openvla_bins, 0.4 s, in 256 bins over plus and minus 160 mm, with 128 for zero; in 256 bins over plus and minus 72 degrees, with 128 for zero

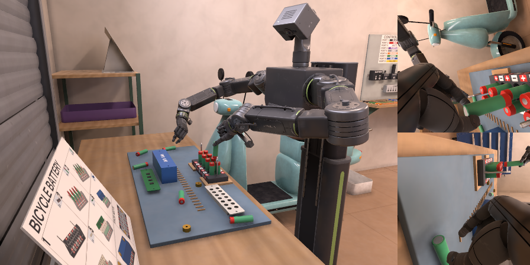R -113 40 1423, -55 83 -12, 52 22 -83, 13, tips 13 21 104, 13 58 106, 6 37 62, -9 34 55, -18 33 50. L 66 36 1062, -70 55 45, -38 24 -89, 6, tips 14 -26 104, 13 -52 105, 6 -37 53, -9 -36 48, -18 -35 43. Base. Camera 461, -1 -97 -26

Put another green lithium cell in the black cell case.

128 128 128 128 128 128 42 128 128 128 128 128 128 128 128 128 128 128 128 128 128 128 128 143 130 127 125 127 0 128 128 128 128 128 128 128 128 128 128 128 128 128 128 128 128 128 128
